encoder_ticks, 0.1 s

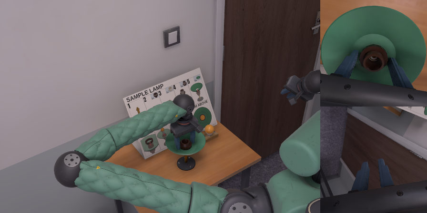R joints 141 50 -111 141 -100 66 -49, 565 -109 287, 68 18 -71, 36 76 54, 20. L joints -43 109 54 136 -74 87 82, 515 335 127, 0 0 -100, -38 92 0, 63. Torso joints 472. Camera -622 494 1220, 79 -5 -61, -11 -99 -7
3656,2615,788,3654,915,2803,1487,20,1559,3284,2665,3591,1208,3034,2980,63,472

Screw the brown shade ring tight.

3656,2615,788,3654,916,2803,1487,20,1583,3288,2638,3593,1210,3024,3291,63,472
